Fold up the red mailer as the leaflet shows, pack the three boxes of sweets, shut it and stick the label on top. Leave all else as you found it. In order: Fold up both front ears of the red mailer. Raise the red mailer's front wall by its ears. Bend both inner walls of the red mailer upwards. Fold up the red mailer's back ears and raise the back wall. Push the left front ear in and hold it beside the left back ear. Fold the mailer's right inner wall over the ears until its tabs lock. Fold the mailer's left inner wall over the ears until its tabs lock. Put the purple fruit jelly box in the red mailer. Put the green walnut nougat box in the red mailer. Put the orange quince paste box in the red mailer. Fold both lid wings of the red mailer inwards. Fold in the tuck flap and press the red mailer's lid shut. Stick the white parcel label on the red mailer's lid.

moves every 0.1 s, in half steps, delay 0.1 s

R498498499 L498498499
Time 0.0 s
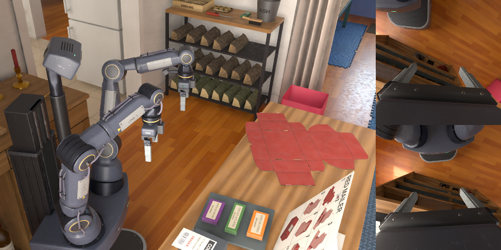C534 R478716528500600500512500599110e428677472 L508719622500600500512500599110e432679618

R498496499 L498496499
R498488499e500490500 L498488499e500490500
R496478498e498478499 L496476498e498478499
R496468498e498466499 L496468498e498466499
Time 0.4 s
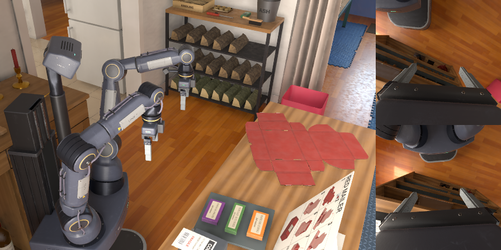C534 R478714528500600500512500599110e428675472 L508717622500600500512500599110e432677618

R498460499e500460500 L498458499e500460500
R498450499e502456501 L498450499e502456501
R498446499e502456501 L498446499e502458501
R498448499e502458501 L498448499e502458501
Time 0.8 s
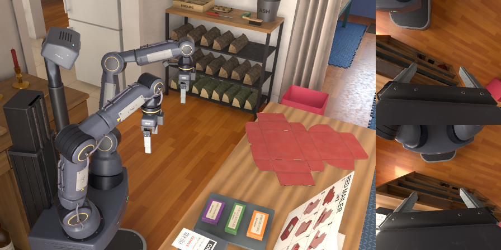C534 R479703528500600500513500599110e428666472 L508707622500600500512500599110e432668618

R496454498e500458500 L497454501e500458500
R496456498e500458500 L496456498e498458499
R496462498e498460499 L496460498e498460499
R498458499e500458500 L498456499e500458500
